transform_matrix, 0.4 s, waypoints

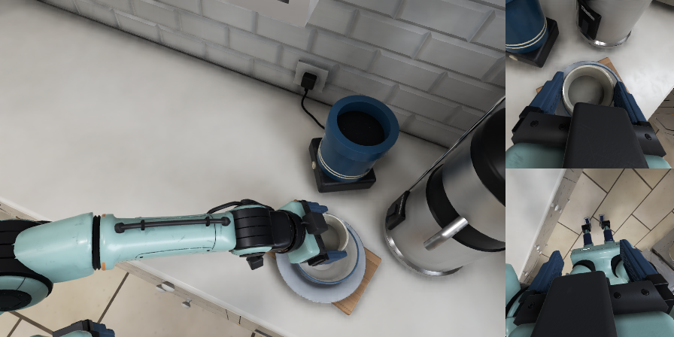R 297 25 327, 0 0 -100, 0 -100 0, 94. L 674 130 144, 73 -7 -68, -9 -100 1, 82. Camera 439 7 781, 21 42 -88, 93 -37 5
right matrix: 1.000 0.000 0.000 0.297 0.000 -1.000 0.000 0.025 0.000 0.000 -1.000 0.327; gripper: 0.094
left matrix: 0.678 -0.086 0.730 0.674 -0.053 -0.996 -0.068 0.130 0.733 0.007 -0.680 0.144; gripper: 0.082

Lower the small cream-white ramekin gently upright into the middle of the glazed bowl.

right matrix: 1.000 0.000 0.000 0.297 0.000 -1.000 0.000 0.025 0.000 0.000 -1.000 0.328
left matrix: 0.676 -0.088 0.732 0.680 -0.053 -0.996 -0.070 0.111 0.735 0.008 -0.678 0.140; gripper: 0.070
